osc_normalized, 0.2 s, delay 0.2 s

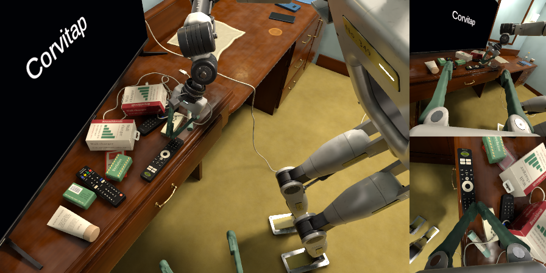R 577 -171 47, 45 13 -88, 74 -60 29, 0. L 566 265 201, 20 -98 -7, -98 -20 8, 124. Camera 590 447 789, -12 -61 -78, -98 19 0

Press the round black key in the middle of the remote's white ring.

[0.066, 0.092, 0.013, 0.000, 0.000, 0.000, 0.99, 0.000, 0.000, 0.000, 0.000, 0.000, 0.000, -1.00]
